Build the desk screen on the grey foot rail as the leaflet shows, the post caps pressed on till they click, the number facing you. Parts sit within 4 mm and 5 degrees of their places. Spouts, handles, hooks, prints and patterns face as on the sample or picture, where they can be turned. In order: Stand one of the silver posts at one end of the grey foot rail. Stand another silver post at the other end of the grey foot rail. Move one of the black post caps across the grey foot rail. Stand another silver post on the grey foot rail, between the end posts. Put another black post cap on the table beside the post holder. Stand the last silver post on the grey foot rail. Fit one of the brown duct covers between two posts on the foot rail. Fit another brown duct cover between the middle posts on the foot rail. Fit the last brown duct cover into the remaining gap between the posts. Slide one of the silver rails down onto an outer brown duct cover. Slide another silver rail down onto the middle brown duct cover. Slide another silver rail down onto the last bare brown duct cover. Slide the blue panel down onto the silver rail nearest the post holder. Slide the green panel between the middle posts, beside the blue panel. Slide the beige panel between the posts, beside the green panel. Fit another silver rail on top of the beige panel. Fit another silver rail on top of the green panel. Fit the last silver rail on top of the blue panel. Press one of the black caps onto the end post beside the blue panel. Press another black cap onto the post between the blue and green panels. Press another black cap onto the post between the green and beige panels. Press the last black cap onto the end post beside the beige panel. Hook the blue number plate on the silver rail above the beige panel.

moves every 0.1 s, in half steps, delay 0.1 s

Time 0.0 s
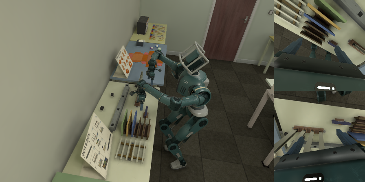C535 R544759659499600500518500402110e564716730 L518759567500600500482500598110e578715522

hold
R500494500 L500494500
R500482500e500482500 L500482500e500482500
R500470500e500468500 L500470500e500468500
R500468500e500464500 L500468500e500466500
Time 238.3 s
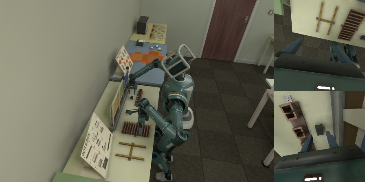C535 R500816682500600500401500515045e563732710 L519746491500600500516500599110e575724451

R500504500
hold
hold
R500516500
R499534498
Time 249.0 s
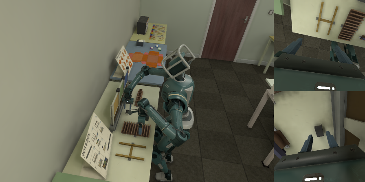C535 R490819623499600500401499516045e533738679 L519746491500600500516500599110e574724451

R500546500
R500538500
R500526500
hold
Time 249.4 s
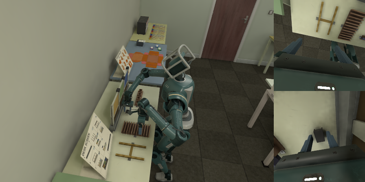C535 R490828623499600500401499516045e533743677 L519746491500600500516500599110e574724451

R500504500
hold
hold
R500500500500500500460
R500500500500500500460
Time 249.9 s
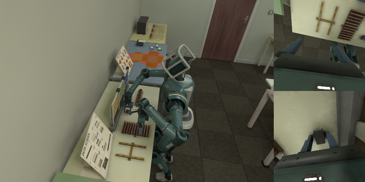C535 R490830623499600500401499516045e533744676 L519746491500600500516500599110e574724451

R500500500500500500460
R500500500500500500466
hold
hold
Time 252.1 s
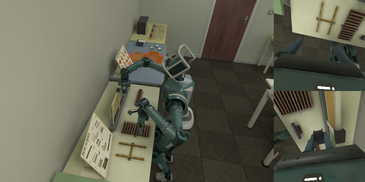C535 R481758612500600500401500516028e529709670 L519746491500600500516500599110e574724451

R439450434
R440466436
R451492448
R465516464
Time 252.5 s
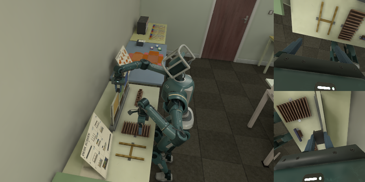C535 R468747598500600500401500516028e524704647 L519746491500600500516501599110e574724451

R478530482
R489530492
R496518497
hold
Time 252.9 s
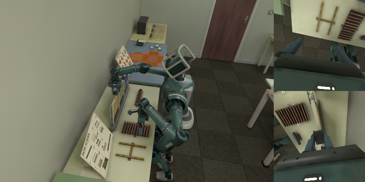C535 R463751593500600500401500516028e524707636 L519746491500600500516500599110e574724451

hold
hold
B500504500
B500511500
B500519500
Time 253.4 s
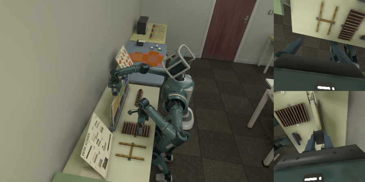C535 R463752592499600500401499516028e523708636 L519746491500600499516501599110e574724451

B500525500
B500530500
B500532500
B500532500
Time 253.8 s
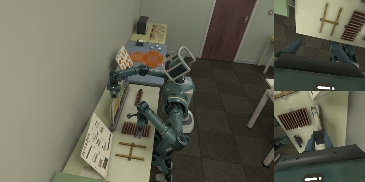C535 R462752582499600500401499516028e522708626 L518746480500600500516501599110e573724441

B500530500
B500526500
B500520500
B500513500
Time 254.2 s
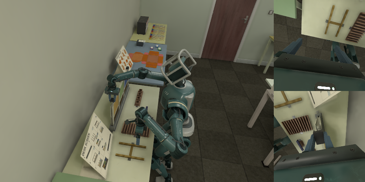C535 R459752569499600500401499516028e520708613 L515746467500600500516500599110e571724428

B500506500
hold
hold
hold
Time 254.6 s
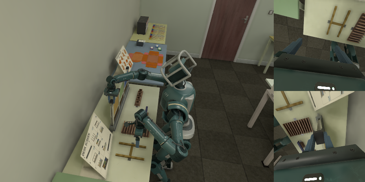C535 R459752565499600500401499516028e519708609 L515746464500600500516500599110e570724424

hold
R500510500
R500518500
R500520500
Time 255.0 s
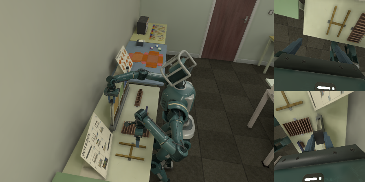C535 R459753566499600500401499516028e519708610 L515746464500600500516500599110e570724425

R500516500
hold
hold
hold
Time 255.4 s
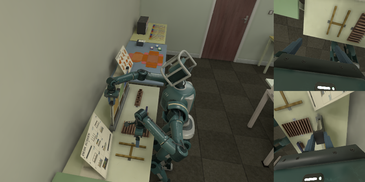C535 R459756566499600500401499516028e519710611 L515746464500600500516500599110e570724424

R498502501
R497508499
R499512498
R500512500
R500510500
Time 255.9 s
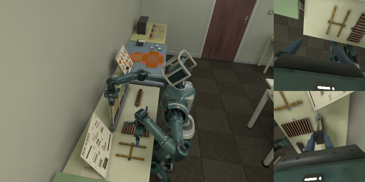C535 R459758565499600500401499516028e519710610 L515746464500600500516500599110e570724424

R500510500
R500512500
R500512500
R500512500
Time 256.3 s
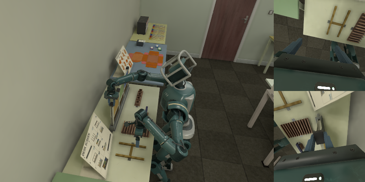C535 R459760566499600500401499516028e518712611 L515746464500600500516500599110e570724424

R500512500
R500512500
R498518501
R498522501
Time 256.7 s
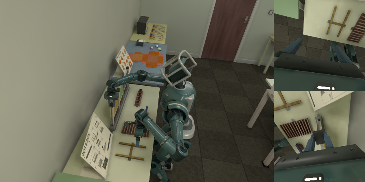C535 R459761566499600500401499516028e518712611 L515746464500600500516500599110e570724424

R498526501
R500530500
R497502499
hold
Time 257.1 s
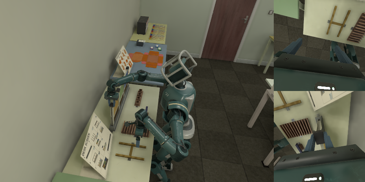C535 R459761566499600500401499516028e518712611 L515746464499600500516500599110e570724424

R498502501
hold
hold
hold
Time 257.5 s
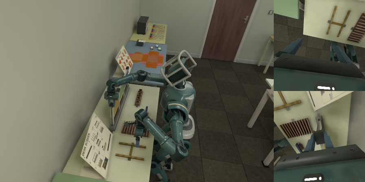C535 R459761566499600500401499516028e518712611 L515746464500600500516500599110e570724424

hold
R500502500500500500514
hold
hold
hold
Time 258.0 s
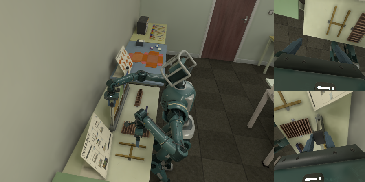C535 R459762566500600500401500516039e518713611 L515746464500600500516500599110e570724424

hold
hold
R500480500
R501458502
R509446505
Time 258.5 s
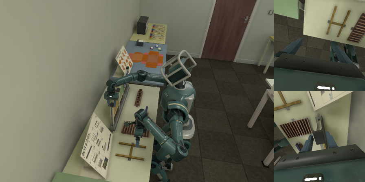C535 R459760566499600500401500516042e518712611 L515746464500600500516500599110e570724424

R519450511500500500497
R536470525
R558492537
R574518547
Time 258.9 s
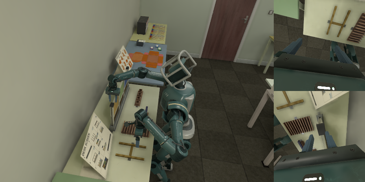C535 R463750568499600500401499516039e519706617 L515746464500600500516500599110e570724424

R579534549
R580548550
R580554550
R577556549
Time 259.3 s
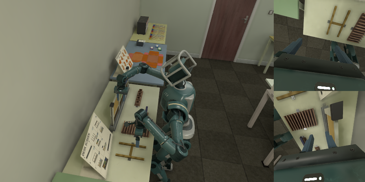C535 R479756579498600500401499516039e523708640 L515746464500600500516500599110e570724424

R576558548
R575558546
R576556548
R576556548
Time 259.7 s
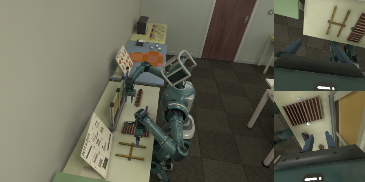C535 R496769589499600500401499516039e530714656 L515746464500600500516500599110e570724424

R574556548
R574556547
R573558545e549522550
R573562545e549522545 Le500500500
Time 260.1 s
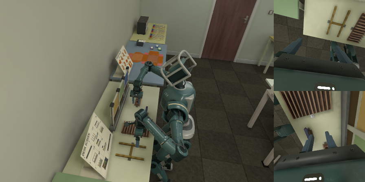C535 R512781599499600500401499516039e540720669 L515746464500600500516500599110e570724424

R570562544
R567566543
R564572540
R555576536
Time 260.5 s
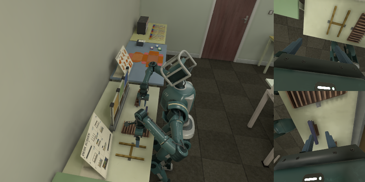C535 R527795609499600500401499516039e551726679 L515746464500600500516500599110e570724424

R545580529
R527576518
R511566508
R501550502
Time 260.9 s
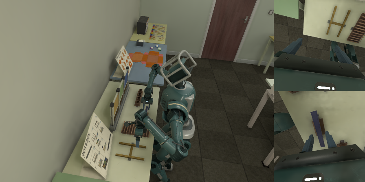C535 R537812615499600500401499516039e560734683 L515746464500600500516500599110e570724424

R500534500e489508492
R500516500e493502495
hold
hold
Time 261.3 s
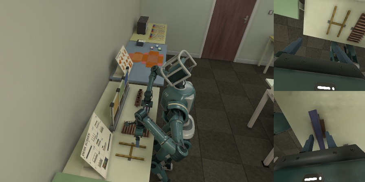C535 R537820616499600500401499516039e558737682 L515746464500600500516500599110e570724424

hold
R500500500500500500461
hold
hold
hold
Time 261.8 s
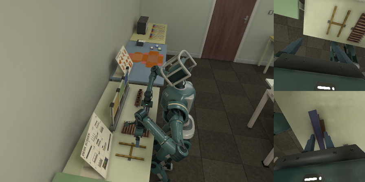C535 R537820616499600500401499516026e558737682 L515746464500600500516500599110e570724424

hold
hold
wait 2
R500478500
R497452499
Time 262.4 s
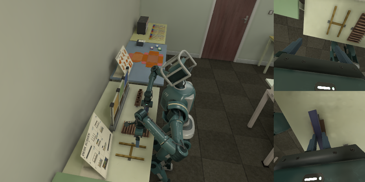C535 R537820616499600500401499516018e558737682 L515746464500600500516500599110e570724424

R489428496
R479412493
R459404489
R450408484e472454489
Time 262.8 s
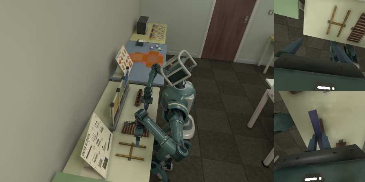C535 R535805615499600500401499516018e559731683 L515746464500600500516500599110e570724424

R442412481e464452480 Le500502500
R435416480e461452474
R431420478e459462471
R430424478e459466466
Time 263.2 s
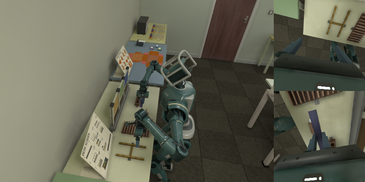C535 R523786611499600500401499516018e552721679 L515746464500600500516500599110e570724424

R427426478e460468464
R424426477e461464461
R424426477
R424426477
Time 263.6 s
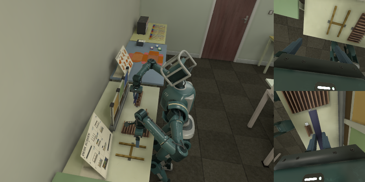C535 R507769606500600500401500516018e543713672 L515746464500600500516500599110e570724424

R426430476
R424428477
R422432476
R419438475
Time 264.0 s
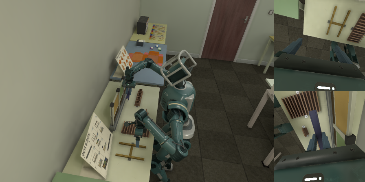C535 R491753601500600500401500516018e535706661 L515746464500600500516500599110e570724424

R417452476
R420472477
R431504480
R446536484
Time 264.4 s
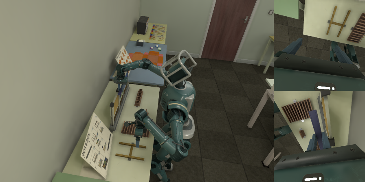C535 R473742595500600500401500516018e527702646 L515746464500600500516500599110e570724424

R463558491
R480564494
R490552498
R497536499
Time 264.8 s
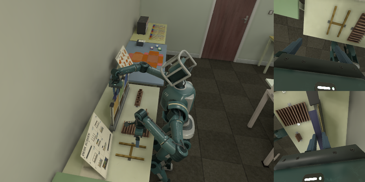C535 R465753593500600500401500516018e523707639 L515746464500600500516500599110e570724424

R501518502
hold
R500500500
hold
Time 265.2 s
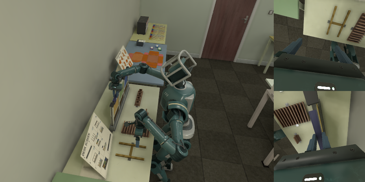C535 R464758593499600500401499516018e523709640 L515746464500600500516500599110e570724424

hold
R496500502
R492502502
R492506502
R496508500
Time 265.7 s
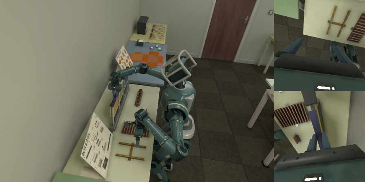C535 R463758593499600500401499516018e523710639 L515746464500600500516500599110e570724424

R500510500
R500512500
R500512500
R500510500
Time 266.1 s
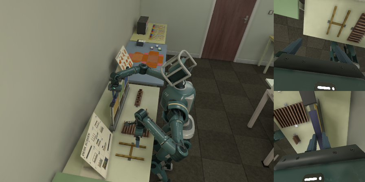C535 R463760593499600500401499516018e522711639 L515746464500600500516500599110e570724424

R500510500
R500508500
hold
R500502500
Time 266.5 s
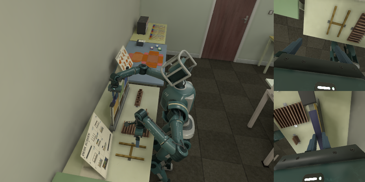C535 R463762593499600500401499516018e522712639 L515746464500600500516500599110e570724424

hold
R500502500500500500514
hold
hold
hold
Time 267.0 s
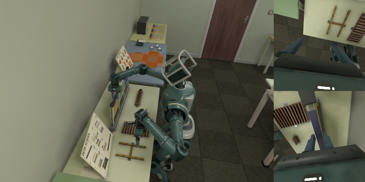C535 R463762593499600500401499516032e522712639 L515746464500600500516500599110e570724424

R500500500
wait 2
R500480500
R502456499
R508430498
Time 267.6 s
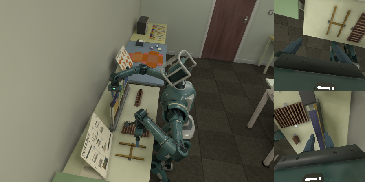C535 R463759593499600500401499516032e522711639 L515746464500600500516500599110e570724424

R521418497
R544420494
R566430490e526456530
R581446488
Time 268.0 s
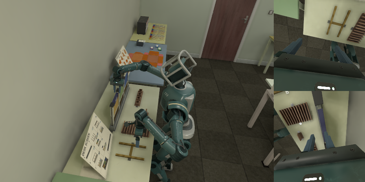C535 R470743592499600500401499516032e524703640 L515746464500600500516500599110e570724424

R587460487
R579470489
R565476491
R547484491
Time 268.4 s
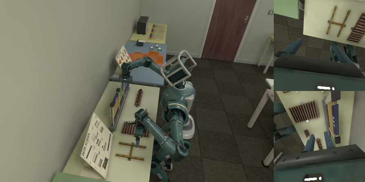C535 R487734589499600500401499516032e530697648 L515746464500600500516500599110e570724424

R530490494
R514496498
hold
R500500500
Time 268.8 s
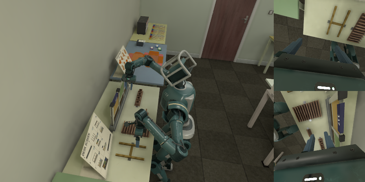C535 R493732588499600500401499516032e532695650 L515746464500600500516500599110e570724424

hold
hold
hold
hold
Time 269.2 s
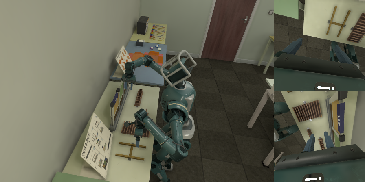C535 R493732588499600500401499516032e532695650 L515746464500600500516500599110e570724424

hold
hold
hold
hold
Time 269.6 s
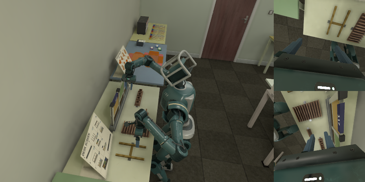C535 R493732588499600500401499516032e532695650 L515746464500600500516500599110e570724424

done
